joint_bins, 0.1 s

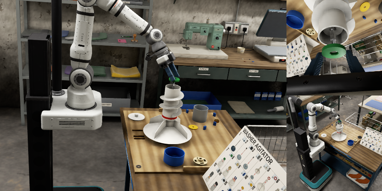R joints 6 -3 126 -33 27 51, 519 -103 350, 50 -30 -81, 52 85 0, 53. Torso joints 513. Base. Camera 88 -1752 917, 16 91 -37, 99 -13 9

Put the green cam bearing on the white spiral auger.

128 129 129 125 126 131 104 128 128 128 128
